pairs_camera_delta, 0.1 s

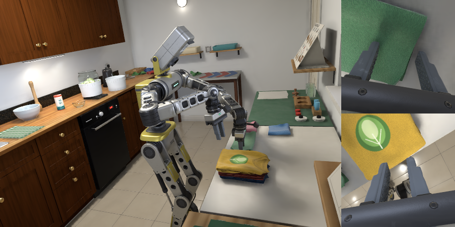R 233 104 1193, 27 94 19, -66 33 -68, 26. L 398 190 1436, 17 91 38, -36 42 -83, 55. Base. Camera 1501, -14 -94 -31

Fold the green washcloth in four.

R: position x=+0 y=+0 z=+0 | L: position x=+0 y=+2 z=+1 | base forward=+0 left=+0 turn_left=+0.0
